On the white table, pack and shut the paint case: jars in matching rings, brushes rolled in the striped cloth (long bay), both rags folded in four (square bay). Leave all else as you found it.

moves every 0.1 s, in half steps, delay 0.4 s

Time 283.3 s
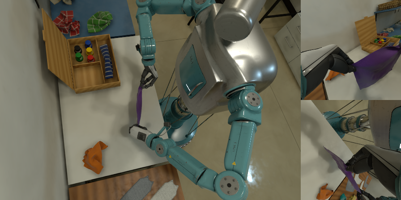C567 R520750374454571447586550492000t512541624i522547625m503549625e519710468 L514750318497586551599509491000t513461625i519450625m505452625e588675251

L498500499
hold
hold
hold
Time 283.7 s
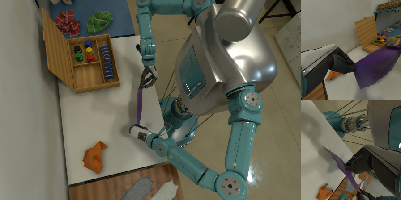C567 R520750374454571447586550492000t512541624i522547625m503549625e519709468 L514750318497586550599509491000t513461625i519450625m505452625e588675251

hold
R491506501496498500500 L494506500
R482512502490494498500 L483510500
R473518503486492497500 L474516501
R469520503482490497500 L468518500499502497500
R464524503480490497500 L465522497
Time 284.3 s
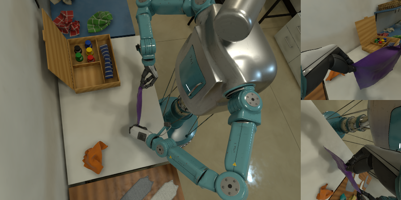C567 R520750374454571446586550492000t512541624i522547625m503549625e520709469 L514750318497586550599509491000t513461625i519450625m505452625e587675251

R463528503482490497500 L460524498
R461530502488494498500 L461530500
R461530502 L461530500
R461528500 L461530500
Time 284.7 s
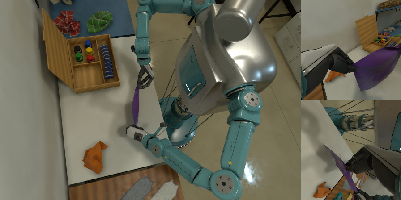C567 R513754374460564435588547492000t512541624i522547625m503549625e523710474 L508754318498586550599508490000t513461625i519450625m505452625e580676254

R461530500499500502500 L461530500
R463530503 L461530500
R463532503 L461530500
R463532501 L463532501
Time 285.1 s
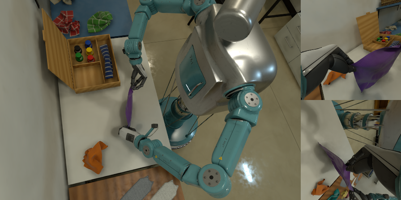C567 R505760374462561430589545492000t512541624i522547625m503549625e524712474 L500760318498586550599508490000t513461625i519450625m505452625e572679258

R463532503 L464532503
R464532503 L464534503
R464532503 L463532503
R464532503 L463532501
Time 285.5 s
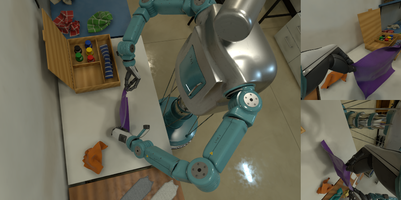C567 R497767375462561430589546492000t512541624i522547625m503549625e523714471 L491767319498586550599508490000t513461625i519450625m505452625e564682264

R464532503 L465534502
R464534503 L464534503
R464534503 L464534503
R464532503 L463534503
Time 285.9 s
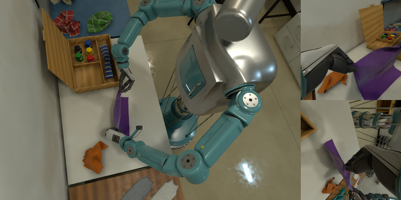C567 R490774375462561430589545492000t512541624i522547625m503549625e523716467 L484774319498586550599508490000t513461625i519450625m505452625e557687271

R466532504 L467534502
R471526504 L471526502
R478518502 L480518503
R489510502 L489510502
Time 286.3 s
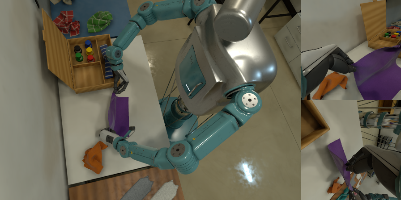C567 R482781376462561430589545492000t512541624i522547625m503549625e522718461 L476781320498586550599508490000t513461625i519450625m505452625e550692280

L496504500
hold
R500500500
hold
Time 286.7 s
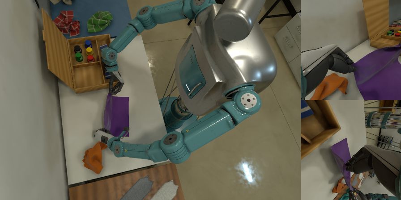C567 R477785377462561430589546492000t512541624i522547625m503549625e522719456 L472785320498586550599508490000t513461625i519450625m505452625e547697288

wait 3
R506504500 L511506500501498503500
R512510502500498500500 L521510502502496507500
R518514503 L533516504501496509500
R520516503499496502500 L537516504502496511500
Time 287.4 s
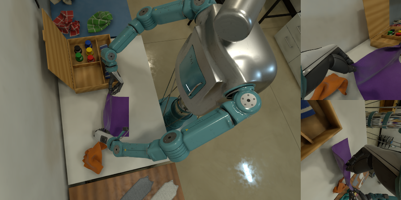C567 R477785377462561430589546491000t512541624i522547625m503549625e522719456 L472785320498587550599508490000t513461625i519450625m505452625e547697288

R522520504 L540518502502496511500
R524520505499496502500 L538520502501496513500
R525522503 L538522502501496513500
R525524501501498503500 L538524502501494515500
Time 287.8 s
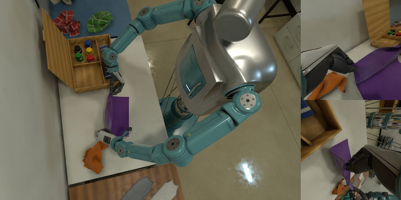C567 R481788377463561430588546493000t512542624i522547625m503549625e523721458 L477788321491586551599514493000t513461625i519450625m505453625e555702280

R525524501501498503500 L536524501501494515500
R526526504501496503500e507506509 L536526501501496515500
R525526503501496503500 L533526502500496517500
R525528503503498503500 L533528502500494517500
